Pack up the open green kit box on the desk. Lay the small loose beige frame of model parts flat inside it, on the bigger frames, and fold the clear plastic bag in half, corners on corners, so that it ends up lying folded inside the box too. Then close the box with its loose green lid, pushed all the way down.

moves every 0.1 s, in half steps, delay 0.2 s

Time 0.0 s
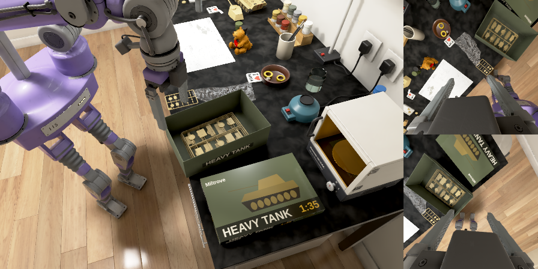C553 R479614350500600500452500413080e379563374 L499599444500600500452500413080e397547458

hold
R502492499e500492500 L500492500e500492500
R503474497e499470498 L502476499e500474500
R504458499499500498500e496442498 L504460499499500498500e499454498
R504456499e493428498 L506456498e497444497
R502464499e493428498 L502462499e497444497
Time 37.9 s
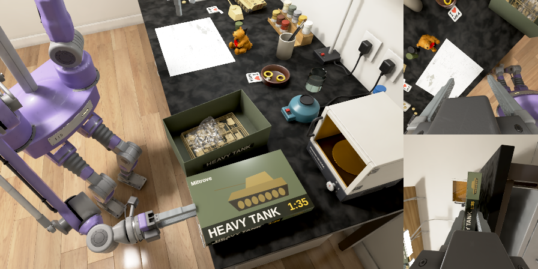C553 R487672316596501530500600500029e377603344 L480618475500600500452500413080e378562461

R493420519502498499500
R486434542503496500500
R477460565503496503500
R472486583503494503500
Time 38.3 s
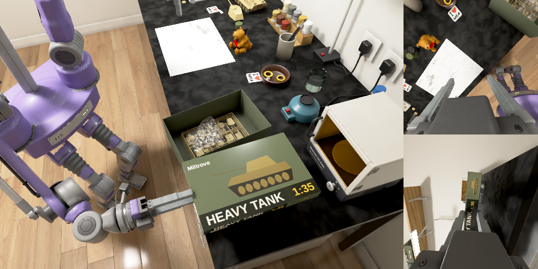C553 R486654319595501531499600500029e371591351 L480618475500600500452500413080e378562462

R471496589503492500500
R470500587503492503500
R470500587503492503500
R471498589503492503500
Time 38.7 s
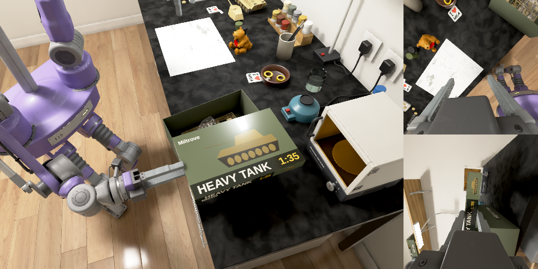C553 R480650337594502535497600502029e365581359 L480618475500600500452500413080e378562462

R471498586503492503500
R473500582503492503500
R477500565
R483500547503496500500
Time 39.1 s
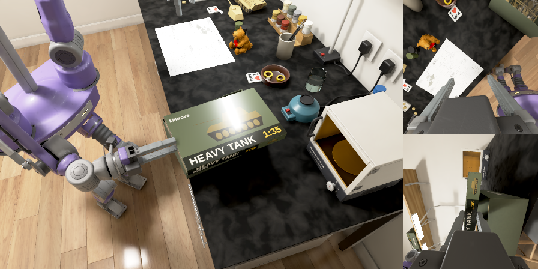C553 R474650356592504540494600504029e361576366 L480618475500600500452500413080e378562461

R490500525
hold
hold
hold
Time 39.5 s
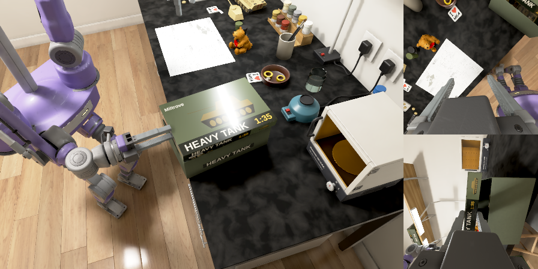C553 R470650365591504542493600505029e359573370 L480618475500600500452500413080e378562461

R500506500
R498514501499500498500
R500516503
R501514502498500501500
R500508503
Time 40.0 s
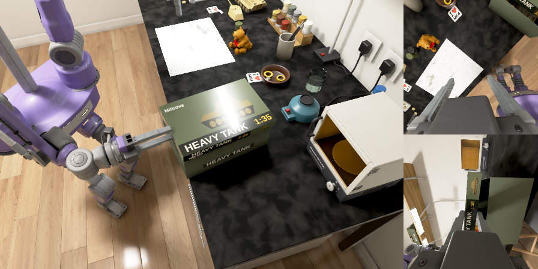C553 R470651365591504542493600504029e360574369 L480618475500600500452500413080e378562461

R497502505
R495500507
R498500507
R500500506497500500500
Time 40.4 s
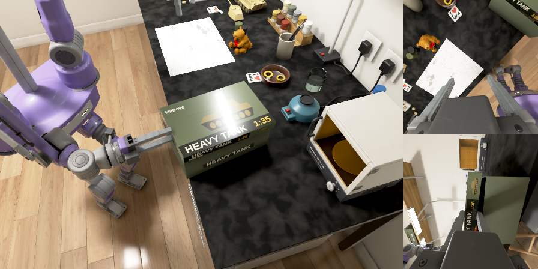C553 R470653366591506542492600504029e361575369 L480618475500600500452500413080e378562461

R500500503492498499500
R500500500492498499500
R499500498493498498500
R496500495
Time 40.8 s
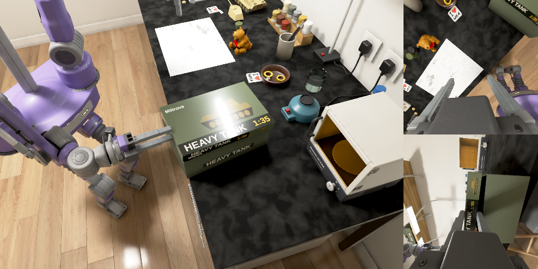C553 R470653367591507542492600500029e360574369 L480618475500600500452500413080e378562461

R495502494499500498500
R496508495500500497500
R497512497502500496500
R499508498
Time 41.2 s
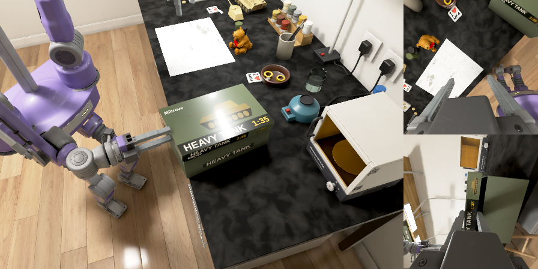C553 R469654366590508542493600497029e360574369 L480618475500600500452500413080e378562461

hold
hold
R500506500500500497500
R500514500502500496500
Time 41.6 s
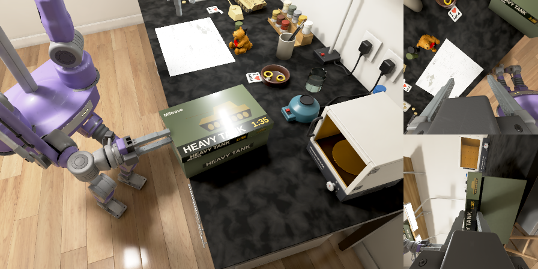C553 R469655366590506542495600497029e362575368 L481618475500600500452500413080e378562461

R500520500503500495500
R500524500
R500526500502500496500
R500524500
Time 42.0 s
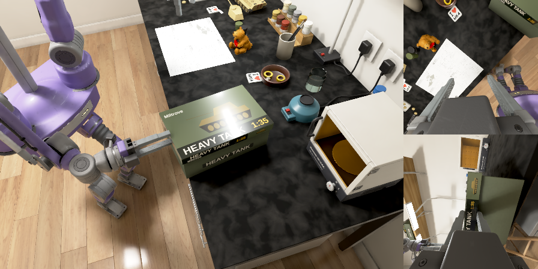C553 R469658366591503542497600498029e365578366 L480618475500600500452500413080e378562461

R500518500502500499500
R500512500502500499500
R500508500
R500506500
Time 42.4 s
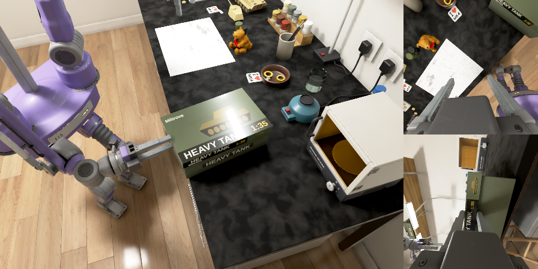C553 R469663366591501542499600500029e370583363 L481618475500600500452500413080e378562461

hold
hold
R500502500498500501511
R500500500498500501521
hold
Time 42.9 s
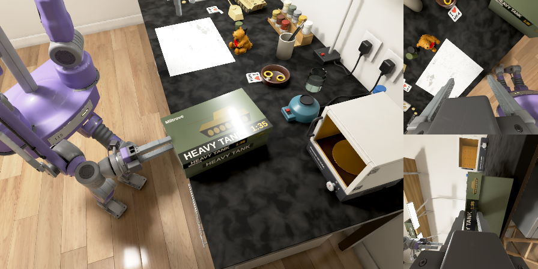C553 R469664366591500542500600500029e371584363 L480618475500600500452500413080e378562461

hold
hold
R496500498500500500504
R485496492498500504500
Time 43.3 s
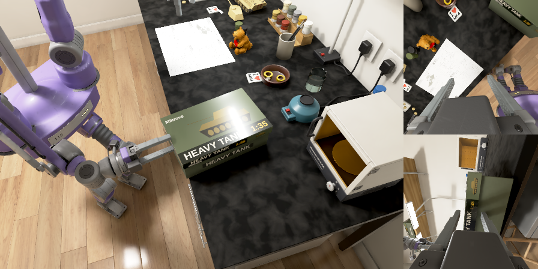C553 R469664366591500542500600500050e371584363 L480618475500600500452500413080e378562461

R473490487496500511511
R468482485491500521500
R468476485485500529510
R468472485485500532500
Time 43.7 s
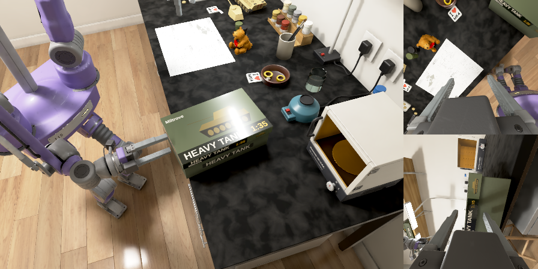C553 R466663364591504542496600498065e367581364 L481618475500600500452500413080e378562461

R470474487487500530505
R475480490488500523500
R482484492492500518500
hold
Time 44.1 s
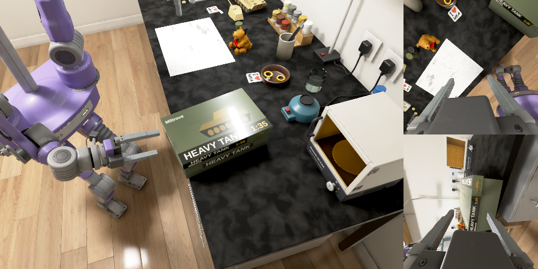C553 R459658361587529541474596488080e349568373 L480618475500600500452500413080e378562462

R499498498
hold
R500500500
hold
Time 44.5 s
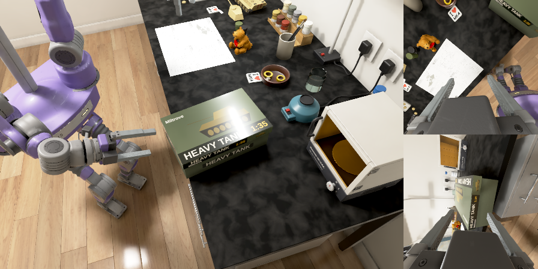C553 R456655360584538540466593484080e344565377 L480618475500600500452500413080e378562461

hold
hold
hold
hold
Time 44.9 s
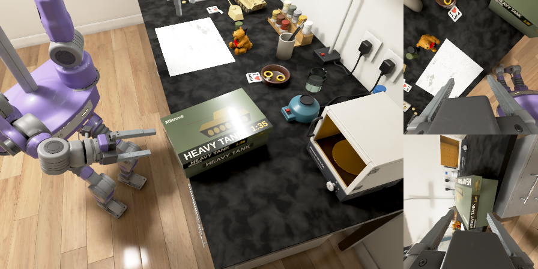C553 R456655360584537540466593484080e344565377 L480618475500600500452500413080e378562461

hold
hold
hold
hold
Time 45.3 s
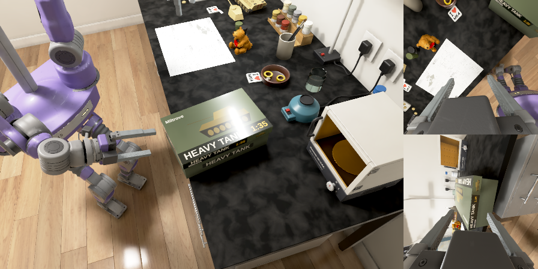C553 R456655360584537540466593484080e344565377 L480618475500600500452500413080e378562461

done
